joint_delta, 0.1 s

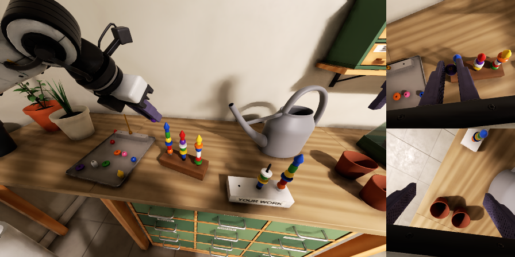R joints 155 55 -125 84 -58 115 -85, 392 -387 327, 0 0 -100, 94 34 0, 128. L joints 102 52 -68 121 -98 90 51, 493 168 245, 59 -17 -79, -29 -96 -1, 21. Torso joints 307. Base. Head 6 35. Camera 158 9 443, 81 9 -57, 10 -99 0

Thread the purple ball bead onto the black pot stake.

R500501500500500500500500 L520428486512504493549480 B500500500
